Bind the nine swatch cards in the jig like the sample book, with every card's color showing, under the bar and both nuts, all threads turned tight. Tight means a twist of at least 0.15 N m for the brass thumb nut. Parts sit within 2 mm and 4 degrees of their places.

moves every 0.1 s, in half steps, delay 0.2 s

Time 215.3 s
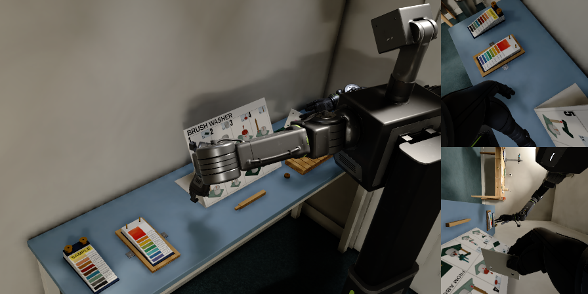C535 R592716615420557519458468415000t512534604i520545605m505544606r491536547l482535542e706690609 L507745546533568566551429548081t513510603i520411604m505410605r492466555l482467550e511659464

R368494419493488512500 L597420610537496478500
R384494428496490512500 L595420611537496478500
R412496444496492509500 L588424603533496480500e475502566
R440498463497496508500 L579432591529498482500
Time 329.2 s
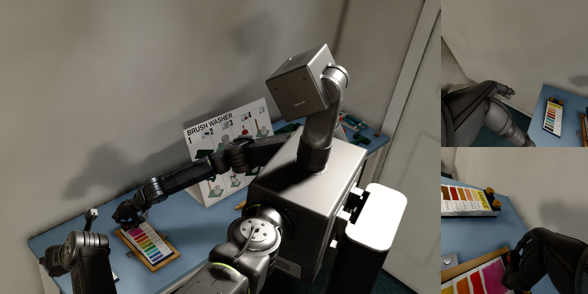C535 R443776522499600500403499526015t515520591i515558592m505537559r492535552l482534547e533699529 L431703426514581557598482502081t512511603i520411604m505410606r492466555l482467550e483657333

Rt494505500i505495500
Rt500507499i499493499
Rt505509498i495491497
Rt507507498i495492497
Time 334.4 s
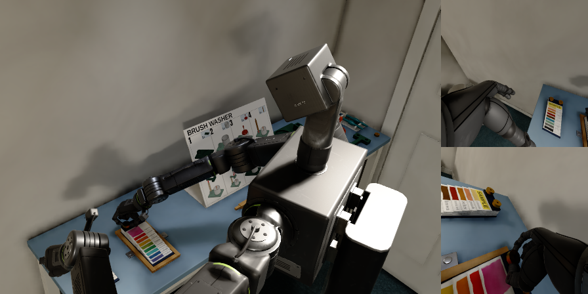C535 R443776522499600500403499526009t512524591i517554593m505537559r492535552l482534547e533699529 L431703426514581557598482502081t512511603i520411604m505410606r492466555l482467550e483657333

Rt502498499i499503499
Rt501497499i499504499
Rt499498500i501503500
Rt494499500i506501500
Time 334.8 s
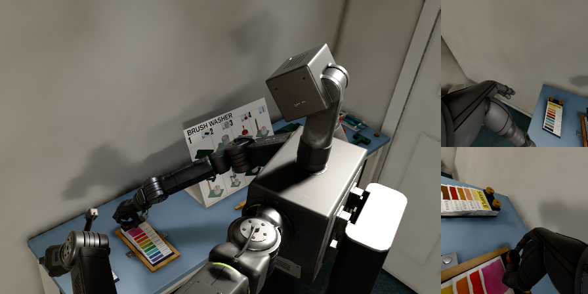C535 R443776522499600500403499526012t515522591i514556592m505537559r492535552l482534547e533699529 L431703426514581557598482502081t512511603i520411604m505410606r492466555l482467550e483657333

Rt489501500i511498500
Rt487503500i511496500
Rt492504500i506495500
Rt499506499i500493499
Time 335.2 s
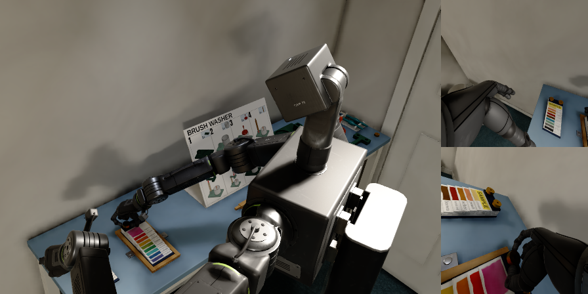C535 R443776522499600500403499526014t508521591i522557592m505537559r492535552l482534547e533699529 L431703426514581557598482502081t512511603i520411604m505410606r492466555l482467550e483657333

Rt505509499i496491498
Rt506509498i495491497
Rt506506499i496493497
Rt506505498i495494497
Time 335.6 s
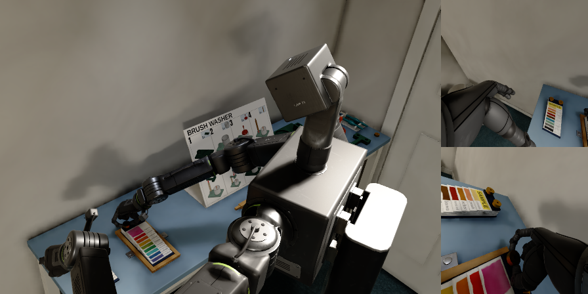C535 R443776522499600500403499526005t504526590i525551592m505537559r492535552l482534547e533699529 L431703426514581557598482502081t512511603i520411604m505410606r492466555l482467550e483657333

Rt507505498
Rt507505498i494495497
Rt508505497
Rt509506497i495494496
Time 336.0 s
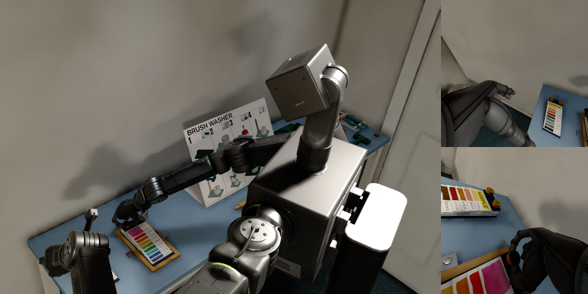C535 R443776522499600500403499526006t506526591i523551592m505537559r492535552l482534547e533699529 L431703426514581557598482502081t512511603i520411604m505410606r492466555l482467550e483657333

Ri496493497
Rt507506497
hold
Rt503498499i499501499
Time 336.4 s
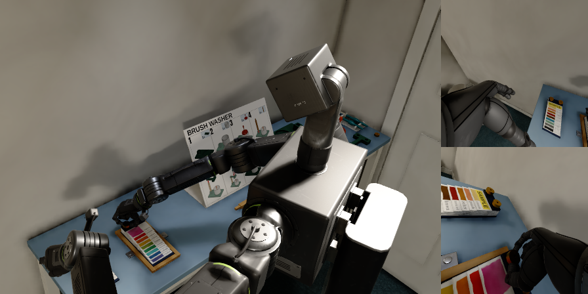C535 R443776522499600500403499526009t513524591i516554593m505537559r492535552l482534547e533699529 L431703426514581557598482502081t512511603i520411604m505410606r492466555l482467550e483657333

Rt502497499i499504499
Rt500497499
Rt496499500i504503500
Rt490500500i508499500
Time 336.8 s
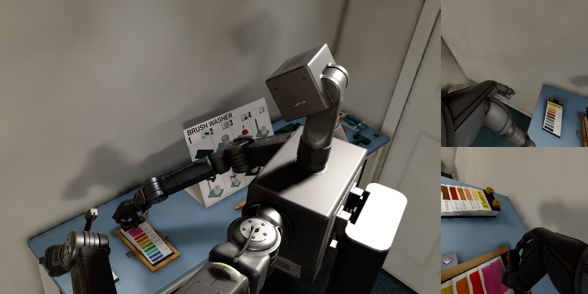C535 R443776522499600500403499526013t516521591i515556592m505537559r492535552l482534547e533699529 L431703426514581557598482502081t512511603i520411604m505410606r492466555l482467550e483657333

Rt487502500i511496500
Rt490503500i508495500
Rt496505500i503494499
Rt503508499i498492498
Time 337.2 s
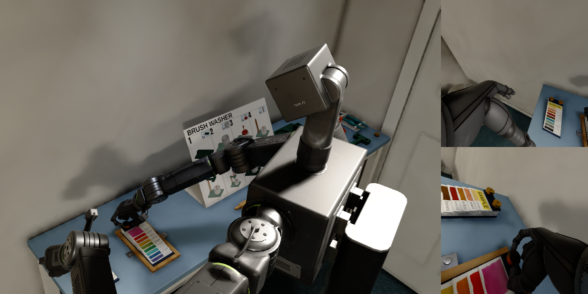C535 R443776522499600500403499526012t505521590i524555592m505537559r492535552l482534547e533699529 L431703426514581557598482502081t512511603i520411604m505410606r492466555l482467550e483657333

Rt506510498i495491497
Rt506507499
Rt506505499
Rt507505498i495495497
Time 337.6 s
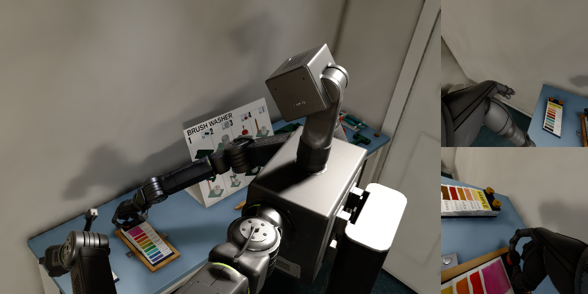C535 R443776522500600500403500526004t504527590i525550592m505537559r492535552l482534547e533699529 L431703426514581557598482502081t512511603i520411604m505410606r492466555l482467550e483657333

Rt507505498i494495497
Rt508505497
Rt508506497i495494497
Rt508506497i495494497
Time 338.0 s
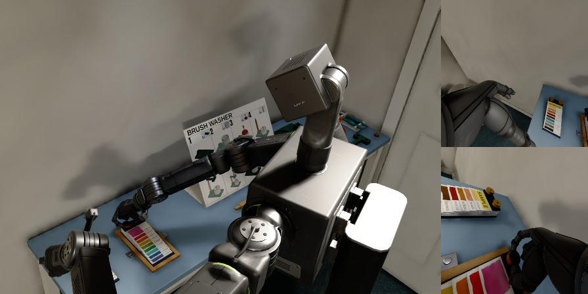C535 R443776522499600500403499526007t507525591i521552592m505537559r492535552l482534547e533699529 L431703426514581557598482502081t512511603i520411604m505410606r492466555l482467550e483657333

Rt508506497
hold
Rt503499499i499500499
Rt502498499i500503499
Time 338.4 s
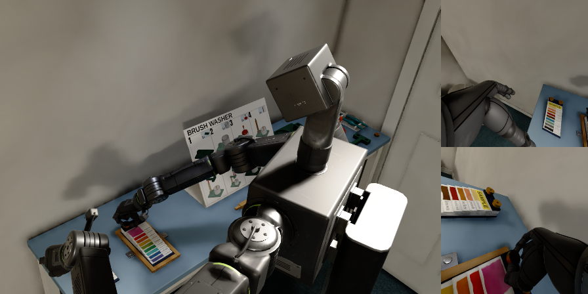C535 R443776522499600500403499526009t514524591i515554592m505537559r492535552l482534547e533699529 L431703426514581557598482502081t512511603i520411604m505410606r492466555l482467550e483657333

Rt501497500i500504500
Rt498498500i502503500
Rt492499500i507501500
Rt488502500i511498500
